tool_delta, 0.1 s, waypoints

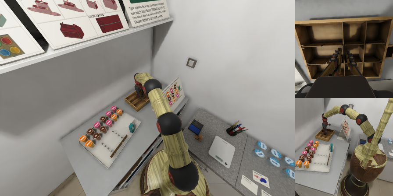R -84 866 775, 1 100 0, 69 -1 72, 15. Base. Camera 1747, 0 76 65, 100 0 0

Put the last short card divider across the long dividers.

R500500477500500499500 B500500500
